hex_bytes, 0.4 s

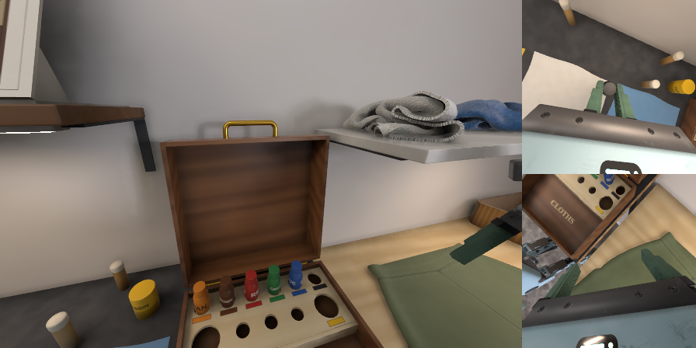R 302 216 159, -43 89 15, 34 1 94, 110. L -441 248 97, -19 86 46, 92 -1 40, 21. Base. Head -9 20. Camera 395, 0 34 94, 100 0 0

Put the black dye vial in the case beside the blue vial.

800800800800800800000796B6379E7767DC8DFDAE800800800800800
